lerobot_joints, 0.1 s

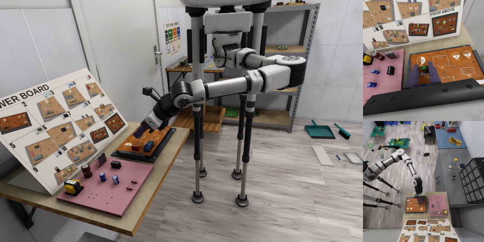R joints -37 90 95 113 69 40 32, 657 -316 64, -7 -75 -66, -100 9 0, 24. Torso joints 635. Base. Camera 1258 -48 437, -87 -16 -47, -15 99 -6
{"j1.pos": -37.1, "j2.pos": 90.2, "j3.pos": 95.0, "j4.pos": 112.5, "j5.pos": 68.7, "j6.pos": 40.4, "j7.pos": 31.5, "grip.pos": 22, "t1.pos": 635.3, "forward.pos": 0.0, "left.pos": 0.0, "turn_left.pos": 0.0}

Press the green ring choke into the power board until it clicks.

{"j1.pos": -37.1, "j2.pos": 88.0, "j3.pos": 95.0, "j4.pos": 111.7, "j5.pos": 67.2, "j6.pos": 42.9, "j7.pos": 36.6, "grip.pos": 13, "t1.pos": 635.3, "forward.pos": 0.0, "left.pos": 0.0, "turn_left.pos": 0.0}
